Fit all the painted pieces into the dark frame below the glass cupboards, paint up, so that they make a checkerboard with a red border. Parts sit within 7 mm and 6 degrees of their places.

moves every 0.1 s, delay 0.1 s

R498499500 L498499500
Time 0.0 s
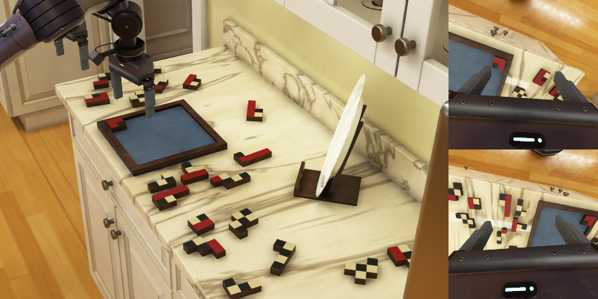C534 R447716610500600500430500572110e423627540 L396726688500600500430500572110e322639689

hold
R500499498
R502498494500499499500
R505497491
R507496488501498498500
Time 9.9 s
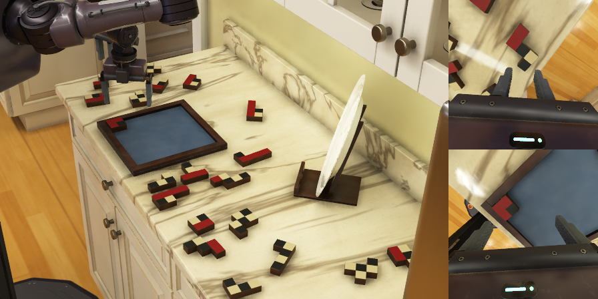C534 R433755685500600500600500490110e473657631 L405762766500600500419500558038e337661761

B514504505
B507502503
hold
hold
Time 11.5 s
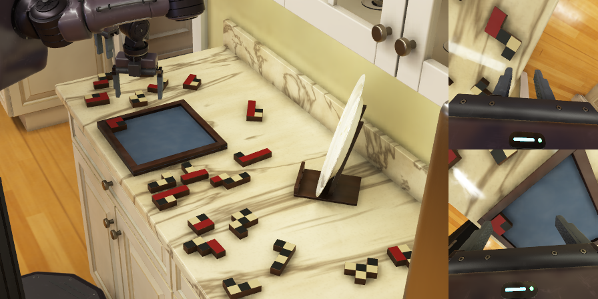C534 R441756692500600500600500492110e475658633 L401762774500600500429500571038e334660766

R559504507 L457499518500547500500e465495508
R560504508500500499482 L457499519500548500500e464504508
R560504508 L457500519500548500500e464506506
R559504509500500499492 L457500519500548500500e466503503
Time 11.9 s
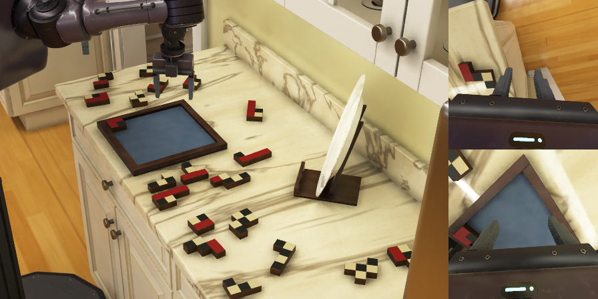C534 R471758696500600500600500491084e475660628 L381762783500600500500500600038e313658770

R559504508 L457500520500548500500e468503501
R560504508500500499493 L458499519500547500500e469504500
R561504508e500507529 L461499517500544500500e470507499
R559505508501500500494e499515533 L465500515501539500500e477507498
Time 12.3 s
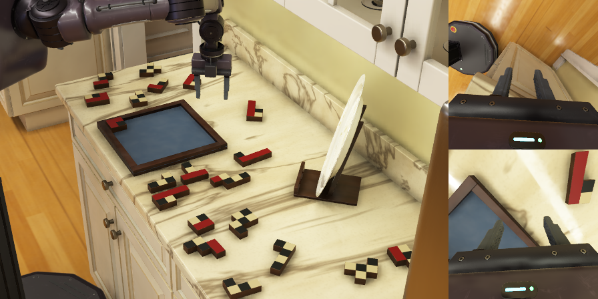C534 R498760700500600500600500492069e475661637 L363762791500600499566500575038e297659769

R554508507 L473500512501530500500e484506498
R547510506500500499500 L483499507500521500500e491506499
R530514504 L491500503500511500500
R512516502e496520522
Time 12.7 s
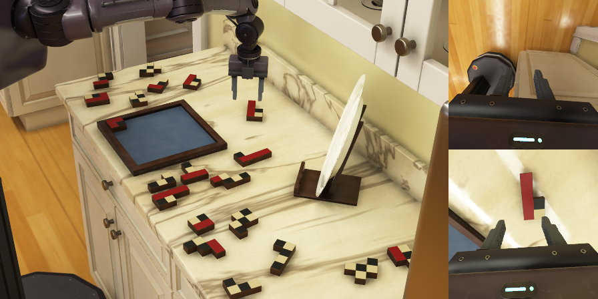C534 R521765703499600500600501491063e473668652 L353763796500600499590500543038e291661768

R502510500e496516511
R499503498 L499498498
hold
hold
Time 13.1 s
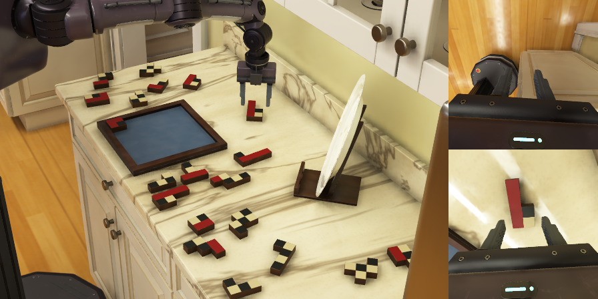C534 R523768704500600500600500492063e473672654 L352762796500600500591500542038e290661768

L499500500
hold
hold
L499500499
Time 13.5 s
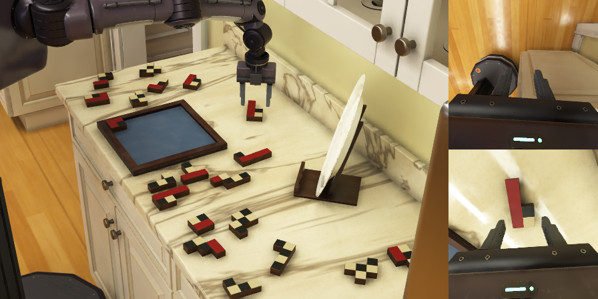C534 R523769704500600500600500492063e473672654 L352763796500600500591500542038e291661768

hold
hold
R498508499
R498516498
R498518498
